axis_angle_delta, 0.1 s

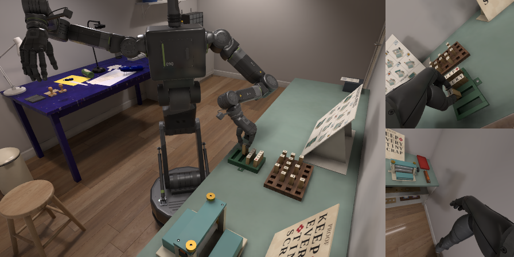R 394 -463 480, 0 0 -100, 100 0 0, 96, tips 15 -12 123, 21 106 124, 4 106 125, -13 107 122, -28 104 102. L 400 260 84, -1 1 -100, -67 -74 0, 4, tips 15 -33 124, 16 -58 126, 7 -45 62, -11 -43 56, -22 -42 51. Base. Camera 1251 -74 722, -85 10 -52, 13 99 -3

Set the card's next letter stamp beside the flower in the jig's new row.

right position: 0.0 0.0 0.0
left position: -0.2 0.1 -0.2; gripper: 0.0; thumb: 0.1 -1.3 -0.4; index: 0.2 1.2 -0.4; ring: 0.0 0.1 0.0; little: 0.0 0.0 0.0
base: 0.0 0.0 0.0
